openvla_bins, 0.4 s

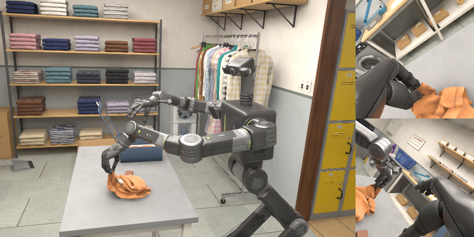R -217 10 1611, -37 90 -23, -47 -40 -79, 96, tips 15 -12 123, 21 106 124, 4 106 125, -13 107 122, -28 104 102. L -314 239 1379, -6 96 26, 95 -3 32, 0, tips 14 -35 125, 22 -50 126, 4 -51 126, -12 -47 122, -27 -49 110. Base. Camera 713, 4 -97 -26

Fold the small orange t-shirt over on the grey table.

128 128 128 128 128 128 255 128 128 128 128 128 128 128 128 128 128 128 128 128 128 128 137 98 114 125 135 141 0 128 128 128 128 128 128 128 128 128 128 128 128 128 128 128 128 128 128
